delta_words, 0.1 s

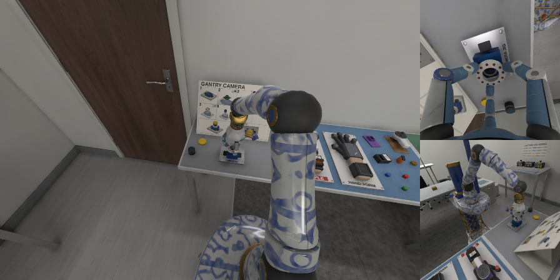R 117 650 515, 0 100 0, -83 0 -55, 49, tips 0 -31 146, 29 17 146, -29 17 146. Base. Camera 726, 0 76 65, 100 0 0

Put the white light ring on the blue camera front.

R right 0 close 15t500509497i491494497m512494496 B500500500
